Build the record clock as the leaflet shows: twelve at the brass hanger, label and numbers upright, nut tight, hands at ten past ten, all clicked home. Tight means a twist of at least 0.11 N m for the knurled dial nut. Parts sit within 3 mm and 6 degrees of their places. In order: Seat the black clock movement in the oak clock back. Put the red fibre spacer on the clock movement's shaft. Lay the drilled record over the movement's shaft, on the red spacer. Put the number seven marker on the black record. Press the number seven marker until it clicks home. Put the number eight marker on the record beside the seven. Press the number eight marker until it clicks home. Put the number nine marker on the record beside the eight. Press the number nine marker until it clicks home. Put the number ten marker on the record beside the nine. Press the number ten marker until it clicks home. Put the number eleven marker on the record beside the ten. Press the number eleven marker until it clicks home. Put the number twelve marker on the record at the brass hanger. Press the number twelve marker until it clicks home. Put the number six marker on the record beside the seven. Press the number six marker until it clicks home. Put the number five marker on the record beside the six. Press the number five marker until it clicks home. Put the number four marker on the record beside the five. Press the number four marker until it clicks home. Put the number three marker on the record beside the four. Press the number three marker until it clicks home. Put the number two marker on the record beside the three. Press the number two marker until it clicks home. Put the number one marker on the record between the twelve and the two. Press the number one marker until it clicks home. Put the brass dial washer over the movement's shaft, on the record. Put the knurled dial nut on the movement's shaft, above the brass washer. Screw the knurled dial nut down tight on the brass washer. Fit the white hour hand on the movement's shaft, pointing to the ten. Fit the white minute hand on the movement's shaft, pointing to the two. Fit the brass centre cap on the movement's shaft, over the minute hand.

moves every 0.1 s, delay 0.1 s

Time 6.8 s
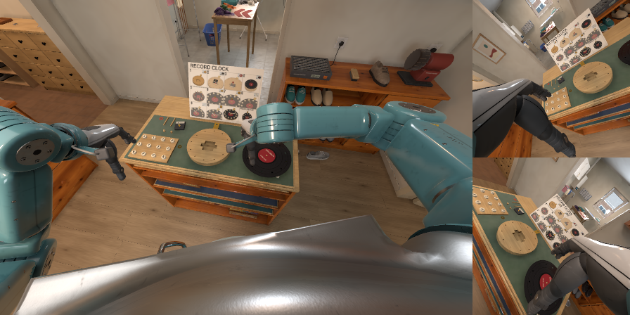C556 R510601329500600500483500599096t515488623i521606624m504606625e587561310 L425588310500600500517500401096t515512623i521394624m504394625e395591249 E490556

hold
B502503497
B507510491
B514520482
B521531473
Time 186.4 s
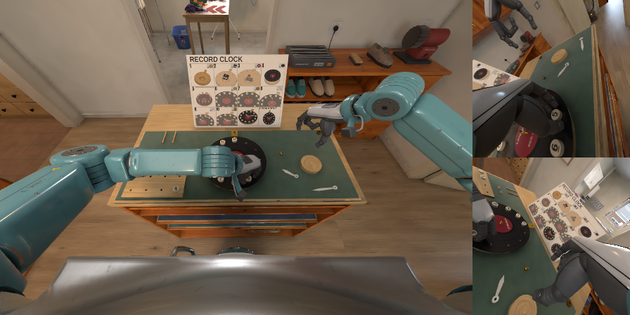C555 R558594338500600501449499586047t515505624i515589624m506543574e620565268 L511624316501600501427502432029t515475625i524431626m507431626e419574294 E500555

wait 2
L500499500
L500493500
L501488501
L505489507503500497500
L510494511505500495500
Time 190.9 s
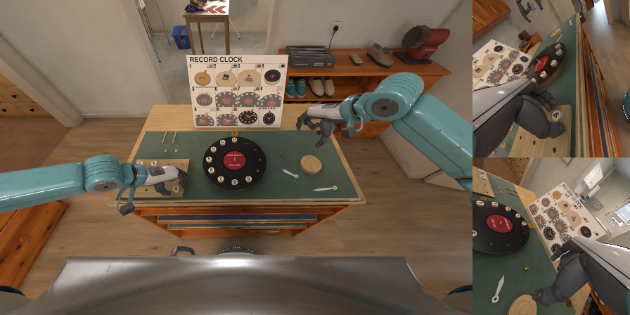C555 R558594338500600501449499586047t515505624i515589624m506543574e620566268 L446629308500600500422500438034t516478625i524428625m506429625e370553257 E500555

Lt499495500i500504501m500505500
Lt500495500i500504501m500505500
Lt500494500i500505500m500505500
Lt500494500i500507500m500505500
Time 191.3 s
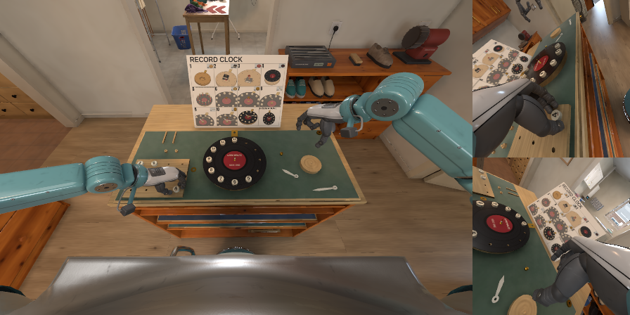C555 R558594338500600501449499586047t515505624i515589624m506543574e620566268 L446629308500600500422500438024t515474625i524433626m506436625e370554258 E500555

Lt500494500i500507500m500505500
Lt500494500i500507500m500505500
Lt500499499i500507499m500500499
Lt500495499i499503499m500502499
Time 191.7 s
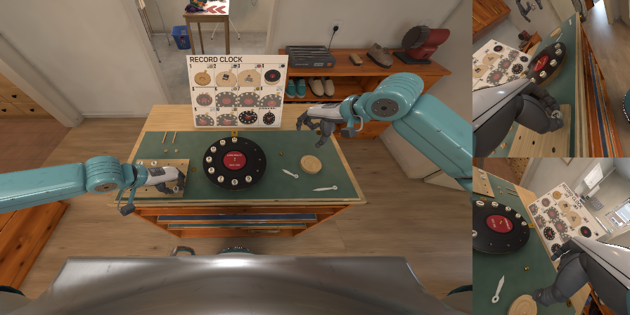C555 R558594338500600501449499586047t515505624i515589624m506543574e620566268 L446629308500600500422500438015t515470626i525440626m506440626e370554258 E500555

Lt500491497i499503498m500503498
Lt500493498i499501499m500503499
Lt501493498i499502499
L500495500i499503499
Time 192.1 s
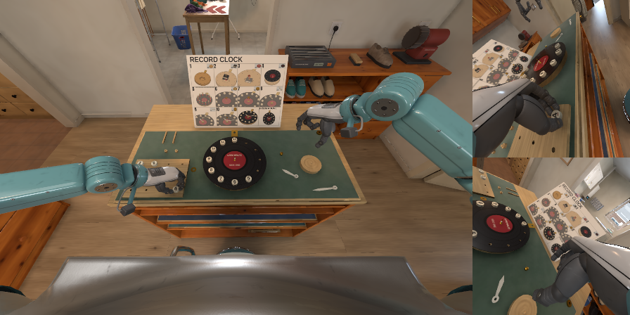C555 R558594338500600501449499586047t515505624i515589624m506543574e620566268 L446629308500600500422500438015t515470625i524440626m506440625e370554258 E500555

L500488500
L501480501t501493499m500503499
L504475502500501500500
L519476504500503500500e504494515
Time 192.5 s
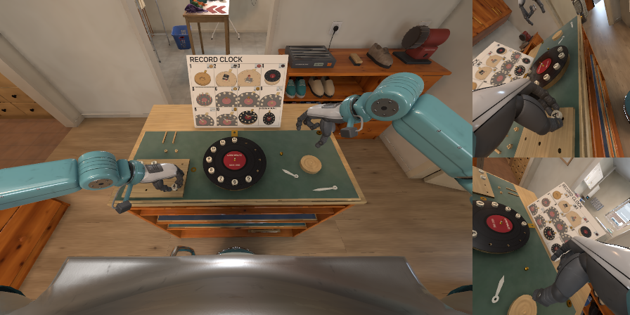C555 R558594338500600501449499586047t515505624i515589624m506543574e620566268 L446623308500600500422500438015t515470625i524440626m506440625e370552257 E500555

L536480508500504500500i499504499
L548487512500505500500
L553494513500506500500m500504499
L554498513500507500500
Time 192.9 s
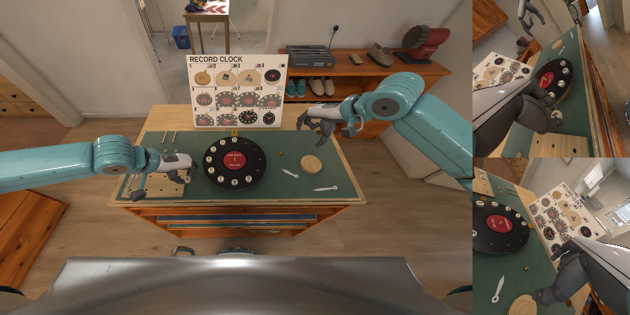C555 R558594338500600501449500586047t515505624i515589624m506543574e620565268 L462616312500600500418500443015t515470625i524440626m506440625e375552268 E500555

L555499512500507500500
L555499512500506500500
L554500512500506500500e545508536
L554500512500506499500e546505532
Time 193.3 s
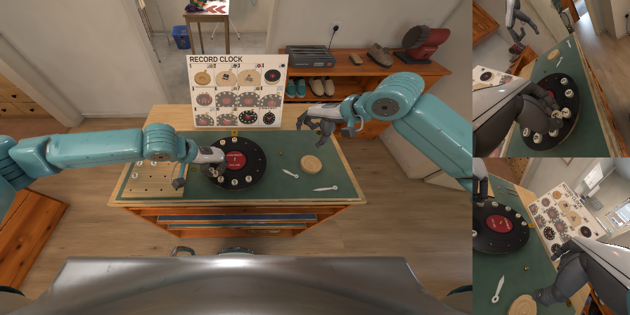C555 R558594338500600501449500586047t515505624i515589624m506543574e620565268 L485616317499600500413499451015t515470625i524440626m506440626e391559286 E500555

L554500513501506499500
L554500512501506499500
L552502512501506500500
L544506510501505500500
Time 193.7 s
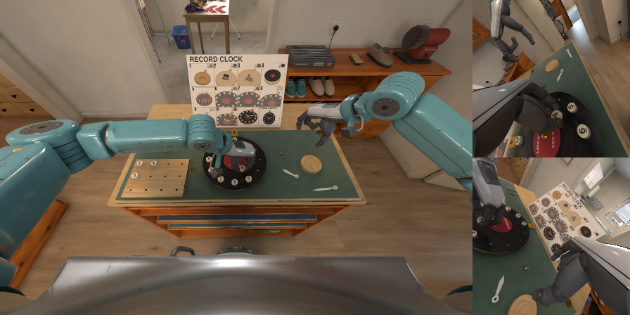C555 R558594338500600501449500586047t515505624i515589624m506543574e620565268 L508616322500600500409500459015t515470625i524440626m506440626e412561298 E500555

L533510508500504499500
L518511505
L506510502
L501506500501500500500
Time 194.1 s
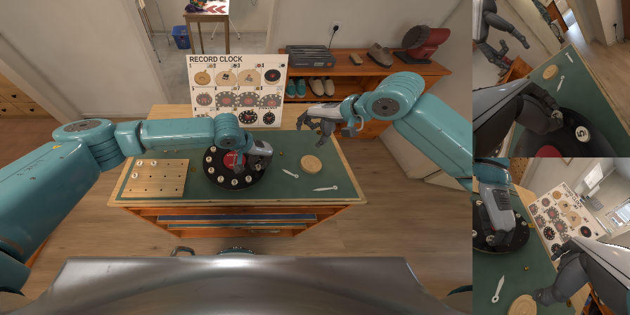C555 R558594338500600501449500586047t515505624i515589624m506543574e620565268 L520620325500600499407500464015t515470625i524440626m506440626e426563302 E500555

hold
hold
hold
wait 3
L500502500502501499500
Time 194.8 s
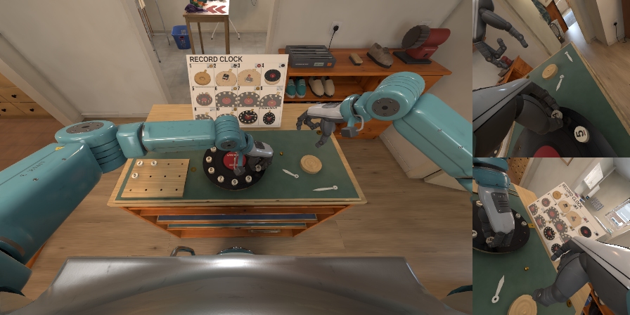C555 R558594338500600501449499586047t515505624i515589624m506543574e620565268 L520621325500600500407500464015t515470625i524440626m506440626e427564302 E500555

L500505500503501499500
L500506500502501499500
L500506500
L500507500
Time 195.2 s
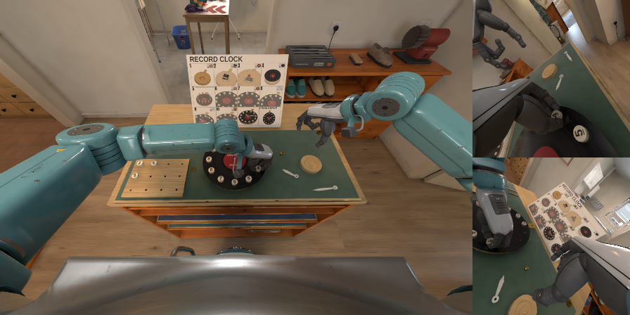C555 R558594338500600501449499586047t515505624i515589624m506543574e620565268 L520622325501600503406502465015t515470625i524440626m506440626e426565301 E500555

L500507500
hold
hold
Lt500494499i500502500m500503499
Lt500498500i500501500m500501500
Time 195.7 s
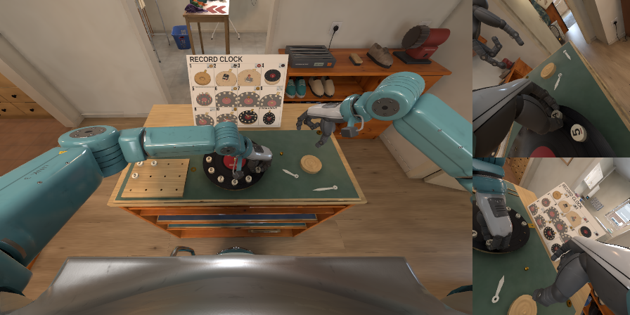C555 R558594338500600501449499586047t515505624i515589624m506543574e620565268 L520624325501600503406502465014t515470625i524440626m506440626e427566301 E500555

Lt500501500i500499500m500499500
Lt500501500m500499500
Lt500502500i500498500m500498500
Lt500502500i500497500m500497500
Lt500506500i500494500m500494500
Lt500508499i500493499m500493499
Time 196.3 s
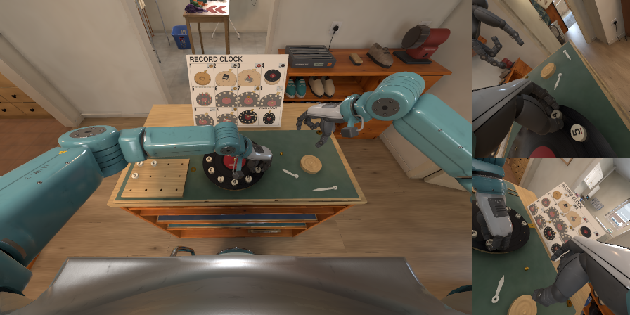C555 R558594338500600501449499586047t515505624i515589624m506543574e620565268 L520624325501600503406502465019t515472625i524438626m506438626e427566301 E500555

Lt500508499
hold
L500499500t500502499
L500494500t500498500e500493502
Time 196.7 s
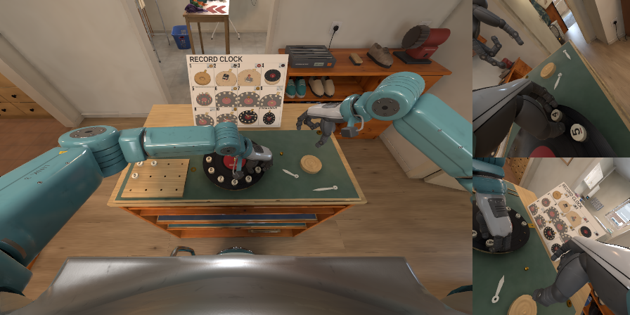C555 R558594338500600501449499586047t515505624i515589624m506543574e620565268 L520624325501600503406502465033t515479624i524431625m506431625e427566301 E500555

L501488501t500496500
L507488505500500496500
L513494508501500493500
L512502507501500494500
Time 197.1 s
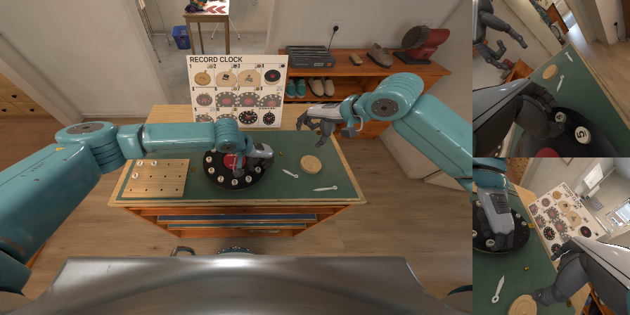C555 R558594338500600501449499586047t515505624i515589624m506543574e620566268 L521621326503600503406504465031t515477624i524431625m506431625e427565301 E500555

L507508503500500496500
L503510501500500498500
L501512500
L500513500t500497500
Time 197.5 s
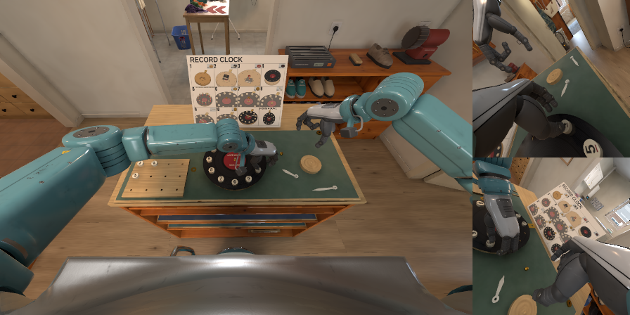C555 R558594338500600501449499586047t515505624i515589624m506543574e620566269 L525622328510599504407510465032t515478624i524431625m506431625e429567301 E500555

hold
hold
L499504501t501500501i500495500m500495500
L497495500t501505501i500491500m500491500
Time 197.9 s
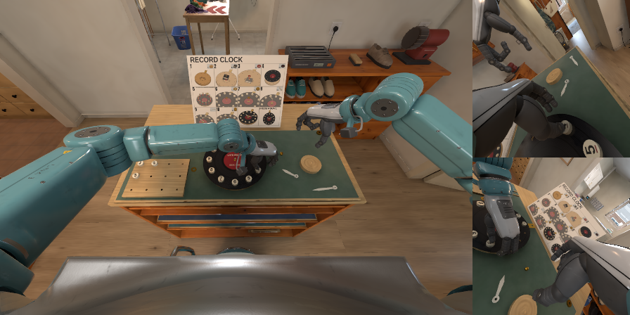C555 R558594338500600501449499586047t515505624i515589624m506543574e620566269 L525622328509600504407510465033t515478624i524431625m506431625e429567301 E500555

L487486500500497499500t501508501
L473480499500494499500
L459485497500492500500
L450492497499490501500t500501499
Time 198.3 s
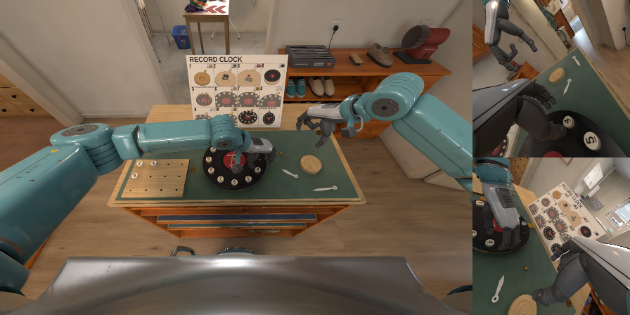C555 R558594338500600501449499586047t515505624i515589624m506543574e620566268 L519617328509600504408510461047t516484625i524422625m506422625e422565300 E500555

L445498497499489501500e452494483
L445499497499489501500
L445500497499489501500
L445500497498489501500
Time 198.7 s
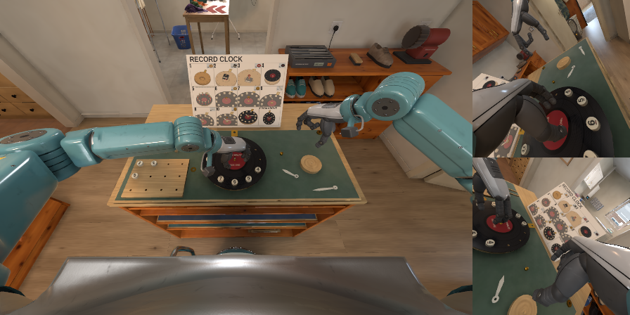C555 R558594338500600501449499586047t515505624i515589624m506543574e620565268 L497614326508600504415509447048t516485624i524422625m506422625e403562293 E500555

L445500497498489502500
L445501497499489502500
L445501497499489501500
L445500497498489501500
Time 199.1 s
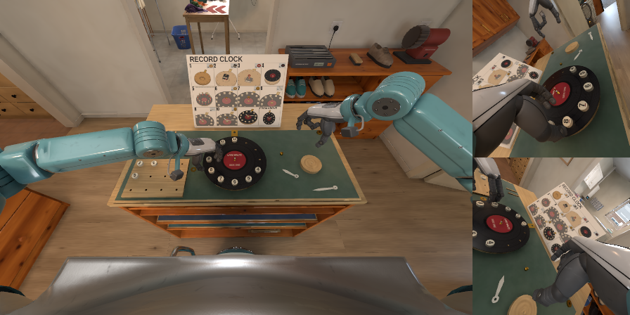C555 R558594338500600501449499586047t515505624i515589624m506543574e620565268 L474615325505600504425506434048t516485624i524422625m506422625e386559280 E500555

L445500497498489501500e472481466
L446500497499489502500
L446500497499489502500
L445501497499489501500
